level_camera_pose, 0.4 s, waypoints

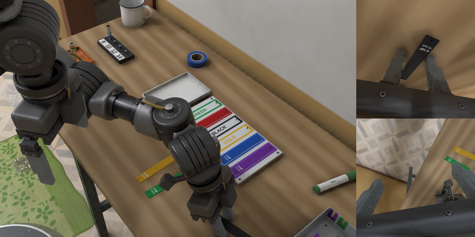R -182 472 395, 0 100 0, 26 0 97, 110. L 93 731 406, 32 93 -16, 45 0 89, 34. Camera 746, 0 72 70, 100 0 0
R455618349500600500526500597110 L523683351532593484545500589034

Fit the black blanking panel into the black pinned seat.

L524681351531594485545500589031
